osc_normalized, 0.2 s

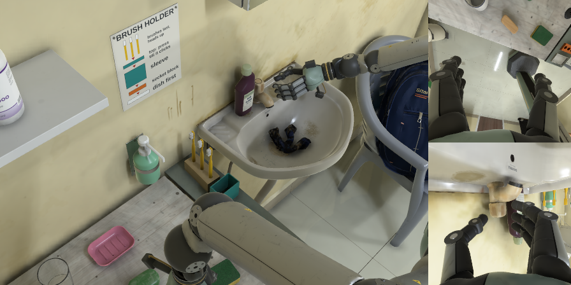R 673 -397 178, 80 46 -38, -49 87 2, 43, tips 0 -31 145, 23 29 147, 0 29 146, -23 29 147. L 460 445 339, 0 0 -100, 0 -100 0, 126, tips 0 76 145, 23 -74 147, 0 -74 147, -23 -74 147. Base. Camera 233 755 1259, 34 -57 -75, -85 -53 1

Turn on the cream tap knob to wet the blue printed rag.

[0.029, -0.021, 0.018, 0.023, -0.081, 0.045, 0.32, 0.000, 0.000, 0.000, 0.000, 0.000, 0.000, 0.000, 0.000, 0.000, 0.000, 0.000, 0.000, 0.000, 0.000, 0.000, 0.000, 0.000, 0.000, -1.00, 0.000, 0.000, 0.000, 0.000, 0.000, 0.000, 0.000, 0.000, 0.000, 0.000, 0.000, 0.000, 0.000, 0.000, 0.000]
